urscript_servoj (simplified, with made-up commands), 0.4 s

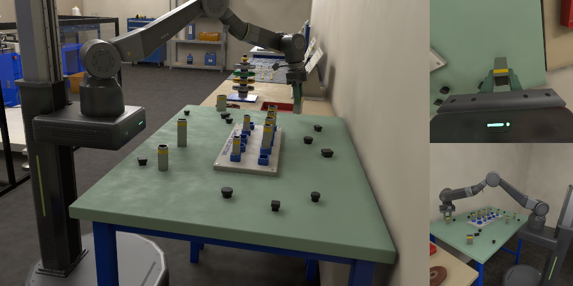R joints -37 71 35 -11 68 60, 726 369 85, 19 -7 -98, 34 94 0, 30. Torso joints 497. Base. Camera 664 -1194 431, -16 93 -33, 98 18 3
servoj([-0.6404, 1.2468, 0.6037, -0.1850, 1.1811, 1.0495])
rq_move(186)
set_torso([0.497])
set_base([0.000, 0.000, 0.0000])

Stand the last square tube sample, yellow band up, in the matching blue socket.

servoj([-0.5996, 1.0086, 1.0623, -0.1874, 0.9425, 0.9327])
rq_move(255)
